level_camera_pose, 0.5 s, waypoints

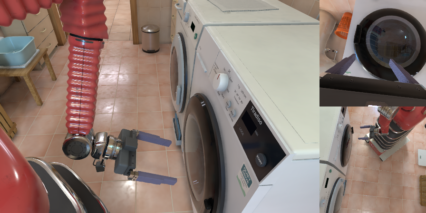R 36 543 370, 91 41 6, -7 0 100, 128. Camera 1123, 1 65 76, 100 -1 0
R509636343591541506493500600128

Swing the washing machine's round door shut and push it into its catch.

done
